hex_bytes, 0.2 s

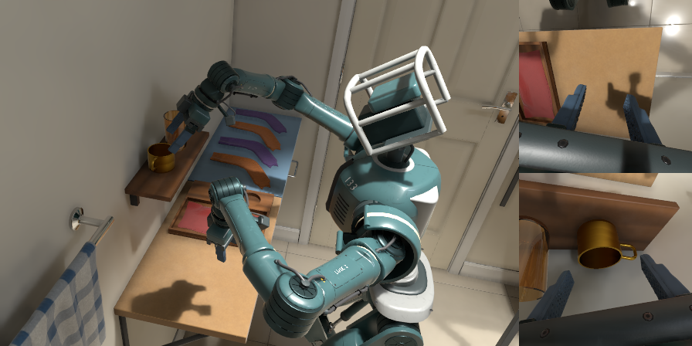R -175 601 994, -59 80 -12, 21 0 -98, 88. L -15 785 797, 4 98 20, -43 20 -88, 50. Base. Camera 992, 5 57 82, 100 -8 0

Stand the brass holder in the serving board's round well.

7907E18378008008003448008008008008008008C1800800800
